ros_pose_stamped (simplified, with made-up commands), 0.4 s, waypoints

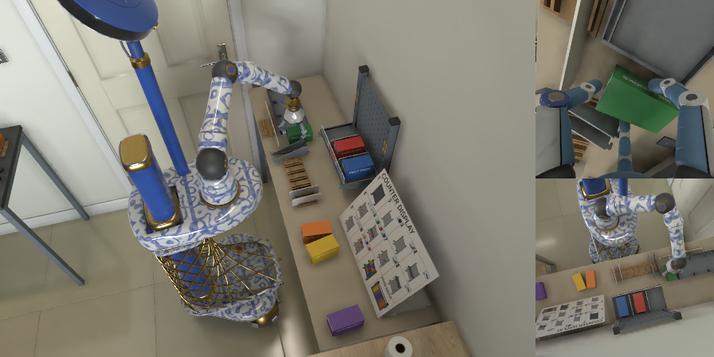R 467 298 855, 1 0 -100, 99 -13 1, 74, tips 0 -44 147, 39 23 147, -39 23 147. Base. Camera 56 -964 2217, 12 60 -79, 95 -29 -8
pose: {position: {x: 0.4667, y: 0.2983, z: 0.8550}, orientation: {x: 0.750, y: 0.661, z: 0.004, w: 0.002}}
gripper: {position: 0.0737}
thumb: {thumb_x: 0.0000, thumb_y: -0.0443, thumb_z: 0.1468}
index: {index_x: 0.0393, index_y: 0.0228, index_z: 0.1465}
middle: {middle_x: -0.0389, middle_y: 0.0225, middle_z: 0.1466}
base: {forward: 0.0000, left: 0.0000, turn_left: 0.000}

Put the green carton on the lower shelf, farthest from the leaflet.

gripper: {position: 0.0572}
thumb: {thumb_x: 0.0000, thumb_y: -0.0369, thumb_z: 0.1468}
index: {index_x: 0.0332, index_y: 0.0194, index_z: 0.1466}
middle: {middle_x: -0.0305, middle_y: 0.0181, middle_z: 0.1466}
base: {forward: 0.0002, left: 0.0001, turn_left: 0.000}
